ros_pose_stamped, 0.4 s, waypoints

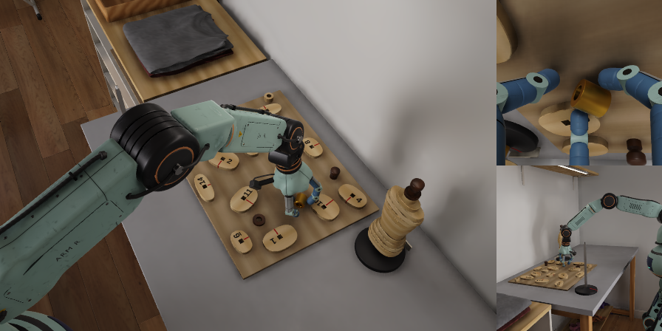R 674 -57 29, 13 -23 -96, 89 46 1, 41, tips 0 -28 146, 25 13 146, -25 14 146. Base. Camera 162 -385 961, 43 43 -80, 73 -68 2
pose: {position: {x: 0.6742, y: -0.0572, z: 0.0290}, orientation: {x: 0.517, y: 0.846, z: -0.063, w: 0.118}}
gripper: {position: 0.0408}
thumb: {thumb_x: 0.0000, thumb_y: -0.0283, thumb_z: 0.1464}
index: {index_x: 0.0250, index_y: 0.0133, index_z: 0.1456}
middle: {middle_x: -0.0248, middle_y: 0.0144, middle_z: 0.1463}
base: {forward: 0.0000, left: 0.0000, turn_left: 0.000}

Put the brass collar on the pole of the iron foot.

pose: {position: {x: 0.6742, y: -0.0579, z: 0.0275}, orientation: {x: 0.516, y: 0.846, z: -0.065, w: 0.119}}
gripper: {position: 0.0213}
thumb: {thumb_x: 0.0000, thumb_y: -0.0178, thumb_z: 0.1439}
index: {index_x: 0.0140, index_y: 0.0080, index_z: 0.1428}
middle: {middle_x: -0.0128, middle_y: 0.0071, middle_z: 0.1426}
base: {forward: -0.0002, left: 0.0000, turn_left: 0.000}
